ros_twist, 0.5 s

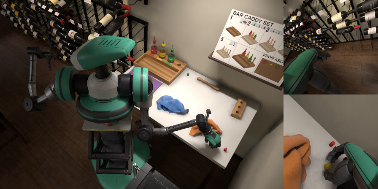R -129 -633 31, 2 1 -100, -47 -88 -2, 30, tips 14 24 124, 24 69 125, 7 69 125, -10 40 66, -22 39 59. L 384 456 202, 0 0 -100, -100 0 0, 96, tips 15 12 123, 21 -106 124, 4 -106 125, -13 -107 122, -28 -104 102. Base. Camera -704 -238 1169, 64 3 -77, 3 -100 -1

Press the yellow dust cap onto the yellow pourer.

right_twist: {linear: {x: 0.000, y: 0.002, z: -0.010}, angular: {x: 0.00, y: 0.00, z: 0.00}}
right_gripper: {position: 0.027}
right_thumb: {thumb_x: 0.002, thumb_y: 0.005, thumb_z: 0.000}
right_index: {index_x: 0.000, index_y: -0.004, index_z: 0.000}
right_middle: {middle_x: 0.000, middle_y: -0.006, middle_z: 0.000}
right_ring: {ring_x: 0.000, ring_y: 0.000, ring_z: 0.000}
right_little: {little_x: 0.000, little_y: 0.000, little_z: 0.000}
left_twist: {linear: {x: 0.000, y: 0.000, z: 0.000}, angular: {x: 0.00, y: 0.00, z: 0.00}}
left_gripper: {position: 0.096}
left_thumb: {thumb_x: 0.000, thumb_y: 0.000, thumb_z: 0.000}
left_index: {index_x: 0.000, index_y: 0.000, index_z: 0.000}
left_middle: {middle_x: 0.000, middle_y: 0.000, middle_z: 0.000}
left_ring: {ring_x: 0.000, ring_y: 0.000, ring_z: 0.000}
left_little: {little_x: 0.000, little_y: 0.000, little_z: 0.000}
cmd_vel: {linear: {x: 0.000, y: 0.000}, angular: {z: 0.000}}
